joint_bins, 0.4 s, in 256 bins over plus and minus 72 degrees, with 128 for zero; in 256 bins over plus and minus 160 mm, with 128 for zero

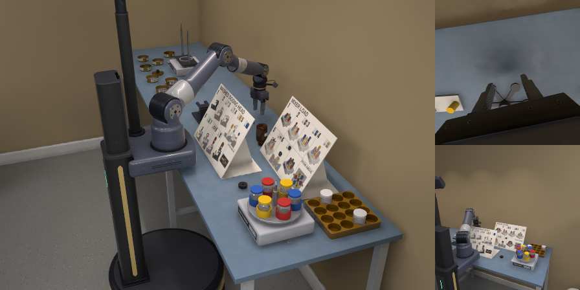R joints -28 71 42 0 68 18, 617 299 61, -1 0 -100, 17 -99 0, 57. Torso joints 560. Base. Camera -281 -1746 1111, 27 83 -49, 95 -32 -2

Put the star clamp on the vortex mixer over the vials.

125 119 142 128 122 132 132 128 128 128 128
